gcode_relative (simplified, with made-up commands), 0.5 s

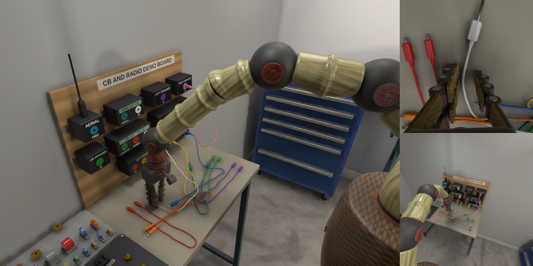R 732 294 24, 11 -1 -99, -3 -100 0, 23. Camera 158 736 743, 55 -66 -52, -77 -64 1

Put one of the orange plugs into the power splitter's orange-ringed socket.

G91 G1 X-19.3 Y24.4 Z64.5 A-1.8 B2.4 C24.4 S23.2
